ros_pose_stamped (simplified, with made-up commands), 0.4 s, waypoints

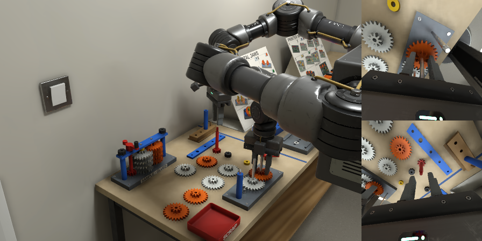R 591 -122 935, -1 0 -100, 84 -54 0, 30. L 367 -48 849, 0 0 -100, -98 -18 0, 30. Base. Camera -69 867 1487, 58 -69 -42, -77 -64 -2
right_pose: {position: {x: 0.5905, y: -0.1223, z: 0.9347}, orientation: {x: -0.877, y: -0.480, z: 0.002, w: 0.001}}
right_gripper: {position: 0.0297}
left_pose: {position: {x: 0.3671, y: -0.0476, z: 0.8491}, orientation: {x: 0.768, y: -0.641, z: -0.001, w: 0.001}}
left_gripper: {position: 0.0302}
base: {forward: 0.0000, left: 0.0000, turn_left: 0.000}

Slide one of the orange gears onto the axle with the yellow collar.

right_pose: {position: {x: 0.5906, y: -0.1222, z: 0.9346}, orientation: {x: -0.877, y: -0.480, z: 0.003, w: 0.001}}
left_pose: {position: {x: 0.3672, y: -0.0476, z: 0.8480}, orientation: {x: 0.768, y: -0.641, z: -0.001, w: 0.000}}
left_gripper: {position: 0.0412}
